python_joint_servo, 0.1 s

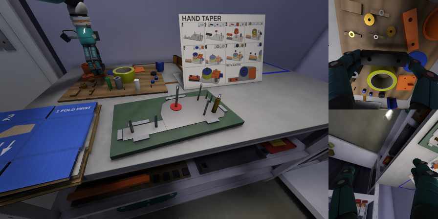R joints 96 86 -66 141 93 -91 8, 344 -250 275, 32 -12 -94, 35 94 0, 126, tips 0 -75 146, 12 74 147, -12 74 147. L joints 55 72 -48 62 -95 84 46, 491 539 82, 1 -1 -100, 69 72 0, 98, tips 0 60 146, 12 -55 146, -12 -56 147. Torso joints 487. Base. Head 28 40. Camera 183 40 254, 68 36 -64, 47 -88 0
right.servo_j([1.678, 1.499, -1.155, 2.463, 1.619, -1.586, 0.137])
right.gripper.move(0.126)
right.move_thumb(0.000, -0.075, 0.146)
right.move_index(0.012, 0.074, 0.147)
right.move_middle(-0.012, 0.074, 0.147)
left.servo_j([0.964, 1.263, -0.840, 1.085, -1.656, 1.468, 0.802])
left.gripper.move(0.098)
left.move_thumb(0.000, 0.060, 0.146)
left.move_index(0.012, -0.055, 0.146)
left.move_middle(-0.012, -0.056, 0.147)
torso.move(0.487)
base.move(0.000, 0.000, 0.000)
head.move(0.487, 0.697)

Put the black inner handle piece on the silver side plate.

right.servo_j([1.678, 1.500, -1.155, 2.463, 1.619, -1.586, 0.137])
left.servo_j([0.952, 1.325, -0.826, 1.258, -1.629, 1.503, 0.802])
left.gripper.move(0.084)
left.move_thumb(0.000, 0.048, 0.147)
left.move_index(0.012, -0.045, 0.147)
left.move_middle(-0.012, -0.047, 0.148)
head.move(0.487, 0.696)
